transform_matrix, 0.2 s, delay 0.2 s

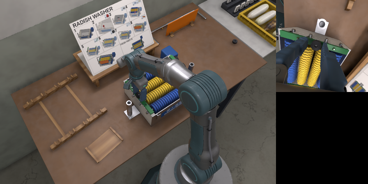R 477 74 157, -2 0 -100, 99 16 -1, 42. Base. Camera -78 342 1172, 46 -23 -86, -44 -90 0
matrix: -0.160 0.987 -0.015 0.477 0.987 0.160 0.001 0.074 0.004 -0.015 -1.000 0.157; gripper: 0.042
base: 0.000 0.000 0.000

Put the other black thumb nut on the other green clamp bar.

matrix: -0.160 0.987 -0.009 0.477 0.987 0.160 -0.003 0.074 -0.001 -0.009 -1.000 0.195; gripper: 0.048
